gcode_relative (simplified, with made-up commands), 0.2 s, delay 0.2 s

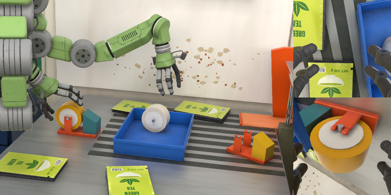R 203 58 98, 58 31 -75, -82 23 -53, 116, tips 19 -67 147, 18 66 147, -18 66 147, -18 -66 147. L 608 197 133, 24 -9 -97, -43 -90 -2, 75, tips 18 46 146, 18 -45 146, -18 -45 146, -18 45 146. Camera 350 -1641 721, 8 94 -32, 100 -7 4

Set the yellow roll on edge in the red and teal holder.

T1 G91 G1 X5.1 Y-0.5 Z41.1 A0.8 B3.1 C0.0 S116.5
T2 G91 G1 X0.0 Y0.0 Z0.0 A0.0 B0.0 C0.0 S75.6
